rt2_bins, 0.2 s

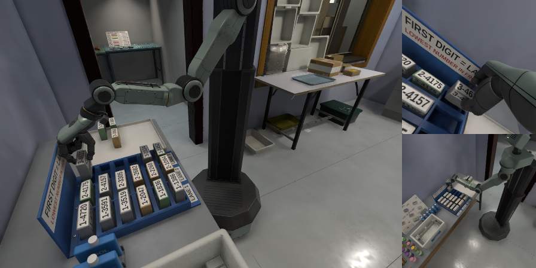R 559 -538 133, 2 -3 -100, 55 -83 3, 16, tips 19 32 148, 20 79 149, 8 54 76, -13 51 67. Base. Camera 1047 -25 587, -84 -12 -54, -13 99 -1

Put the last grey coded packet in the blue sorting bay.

0 129 127 124 128 126 126 254 128 128 128 128 128 128 128 128 128 128 128 128 128 128 128
